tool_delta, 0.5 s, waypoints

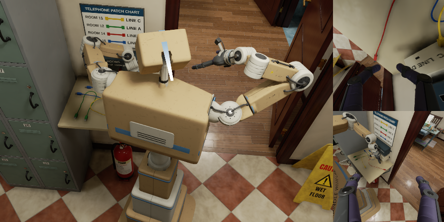R 214 796 1031, -45 60 66, 77 -12 63, 126, tips 0 -74 146, 0 74 147. L -104 1250 1330, 21 95 25, -77 0 64, 36, tips 0 26 146, 0 -26 146. Base. Camera 1383, 3 74 67, 100 -4 0

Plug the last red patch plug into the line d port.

R500501500500500500500 L484446584513492532501t500501500i500499500
